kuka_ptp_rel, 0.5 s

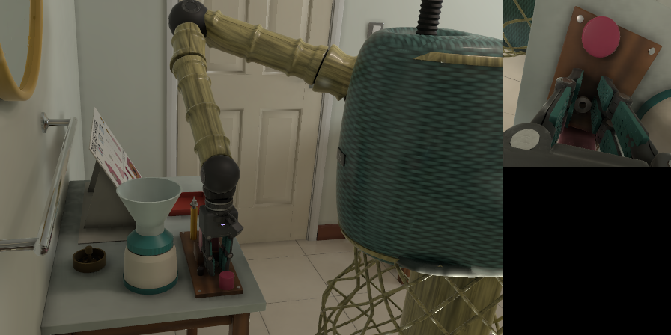R joints 108 19 50 130 -98 -53 3, 474 8 36, 0 -1 -100, 97 24 0, 23. Torso joints 660. Camera 527 1056 678, -11 -93 -35, -99 9 6

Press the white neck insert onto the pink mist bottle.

PTP_REL {A1 4.58, A2 1.60, A3 2.98, A4 1.87, A5 6.33, A6 -1.71, A7 -2.77}
GRIP(0.4)
SET_torso({t1 -1.0})
